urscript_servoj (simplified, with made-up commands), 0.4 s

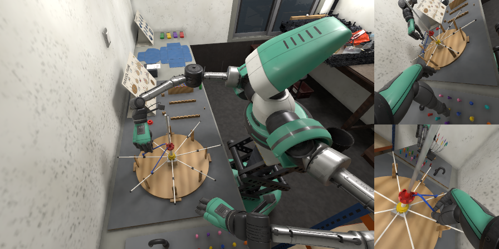R joints 106 17 -93 55 129 -69 -54, 607 19 156, -9 5 -99, 4 100 5, 0, tips 16 41 124, 16 55 126, 7 44 68, -9 41 61, -21 40 55. L joints 67 113 -53 124 129 -59 -49, 379 349 177, 0 1 -100, -57 82 1, 96, tips 15 12 123, 21 -106 124, 4 -106 125, -12 -107 122, -28 -104 102. Torso joints 173. Base. Camera 494 516 826, -8 -68 -73, -99 14 -2
right: servoj([1.8514, 0.2900, -1.6261, 0.9593, 2.2489, -1.2052, -0.9430])
right: rq_move(255)
right: set_thumb([0.016, 0.041, 0.124])
right: set_index([0.016, 0.055, 0.126])
right: set_middle([0.007, 0.044, 0.068])
right: set_ring([-0.009, 0.041, 0.061])
right: set_little([-0.021, 0.040, 0.055])
left: servoj([1.1666, 1.9677, -0.9272, 2.1641, 2.2576, -1.0256, -0.8518])
left: rq_move(0)
left: set_thumb([0.015, 0.012, 0.123])
left: set_index([0.021, -0.106, 0.124])
left: set_middle([0.004, -0.106, 0.125])
left: set_ring([-0.012, -0.107, 0.122])
left: set_little([-0.028, -0.104, 0.102])
set_torso([0.173])
set_base([0.000, 0.000, 0.0000])

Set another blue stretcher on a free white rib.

right: servoj([1.8483, 0.3086, -1.6241, 0.9895, 2.2387, -1.1861, -0.9574])
right: set_thumb([0.017, 0.046, 0.123])
right: set_index([0.017, 0.050, 0.124])
right: set_ring([-0.010, 0.041, 0.061])
set_base([0.000, 0.000, 0.0003])
